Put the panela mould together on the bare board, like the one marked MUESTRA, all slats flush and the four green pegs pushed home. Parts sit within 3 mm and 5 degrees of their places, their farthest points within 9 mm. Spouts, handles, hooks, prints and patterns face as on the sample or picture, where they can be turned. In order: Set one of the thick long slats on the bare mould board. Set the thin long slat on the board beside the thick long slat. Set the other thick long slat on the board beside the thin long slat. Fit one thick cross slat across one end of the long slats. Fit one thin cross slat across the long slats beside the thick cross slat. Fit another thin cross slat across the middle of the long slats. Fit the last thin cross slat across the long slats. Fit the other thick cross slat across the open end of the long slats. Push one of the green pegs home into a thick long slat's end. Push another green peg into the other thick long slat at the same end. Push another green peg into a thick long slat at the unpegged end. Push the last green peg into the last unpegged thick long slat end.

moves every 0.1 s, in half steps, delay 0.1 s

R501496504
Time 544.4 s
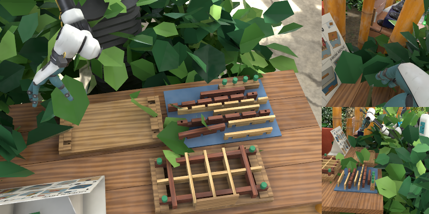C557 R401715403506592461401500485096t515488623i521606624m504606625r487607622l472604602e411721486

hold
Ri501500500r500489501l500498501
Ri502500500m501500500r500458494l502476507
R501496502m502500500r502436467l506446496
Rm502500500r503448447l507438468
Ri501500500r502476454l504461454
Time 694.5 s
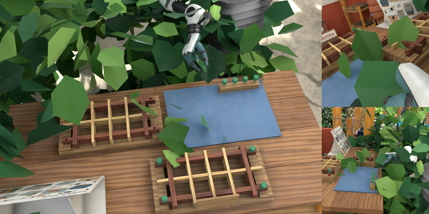C557 R538761475550564441424500436016t515525624i515568626m506543574r490540566l479539560e493750587

B508535498
R496500498 B505522499
hold
hold
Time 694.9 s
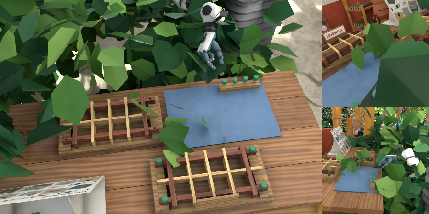C557 R548761476549564441423499436016t515525624i515568626m506543574r490540566l479539560e503749588

hold
hold
hold
hold
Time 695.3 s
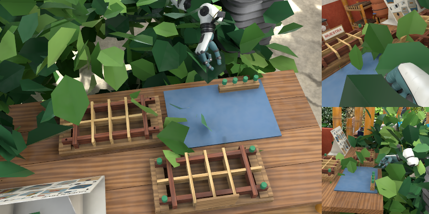C557 R546761476550564441423500436016t515525624i515568626m506543574r490540566l479539560e503750588

hold
hold
hold
R511500485499500498500
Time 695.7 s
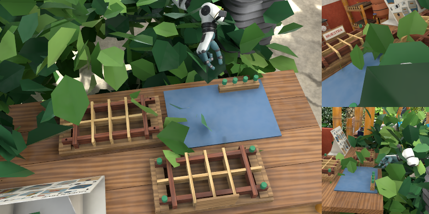C557 R547761476549564441423500436016t515525624i515568626m506543574r490540566l479539560e503750588

R522502471
R534504453497500497500
R540508445496498498500
R537518451495498497500
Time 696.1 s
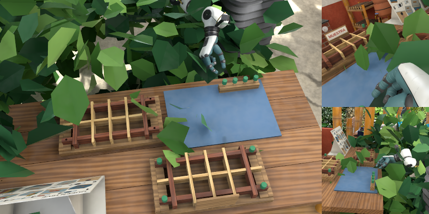C557 R552762468551562440424500436016t515525624i515568626m506543574r490540566l479539560e519761584

R527530464
R511534483
R503534495
R501530502
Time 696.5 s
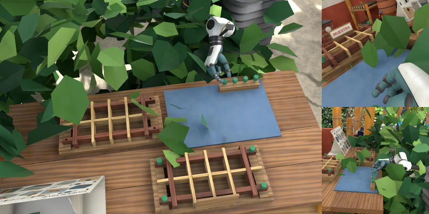C557 R555769463552560439424500435016t515525624i515568626m506543574r490540566l479539560e528764583

R503524503
R503514500
R503504500
hold
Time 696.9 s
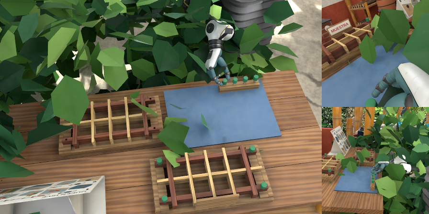C557 R555772463552560439424500435016t515525624i515568626m506543574r490540566l479539560e529765584

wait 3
R500496500
hold
hold
R501498502
